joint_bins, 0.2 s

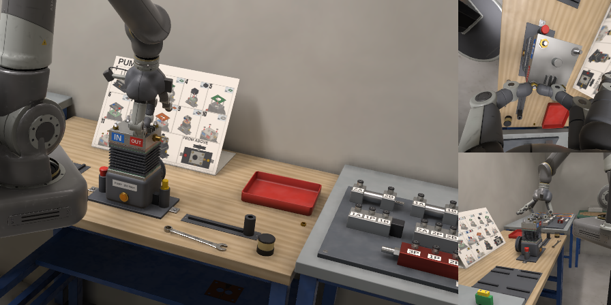R joints -22 1 6 133 -3 45 -42, 391 212 1004, 7 15 -99, 61 77 16, 6, tips 0 -16 158, 30 124 157, 0 13 160, -30 121 160. Torso joints 748. Base. Camera -183 -1186 1596, 47 79 -39, 88 -47 9

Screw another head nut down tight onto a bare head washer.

128 128 128 128 128 128 128 0 128 126 127 128 128 128 128 125 128 128 128 128 128 128 128 128
